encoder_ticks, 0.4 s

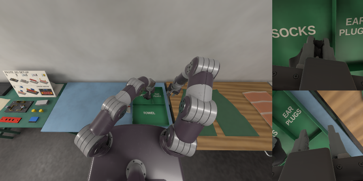R joints 18 31 27 98 0 14 16, 460 -317 171, 16 -5 -99, -54 -84 -5, 41. L joints -36 73 10 54 -7 32 26, 530 -134 73, 19 -6 -98, -27 -96 0, 18. Torso joints 791. Base. Head 0 56. Camera 16 -3 876, 56 0 -83, 0 -100 0
2248,2404,2351,3159,2047,2211,2226,41,1638,2877,2162,2660,1963,2417,2349,18,791,0,0,2048,2048,2681

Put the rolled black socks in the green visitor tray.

2249,2405,2351,3159,2049,2211,2224,41,1679,2920,2174,2641,1974,2372,2300,9,791,0,0,2048,2049,2682
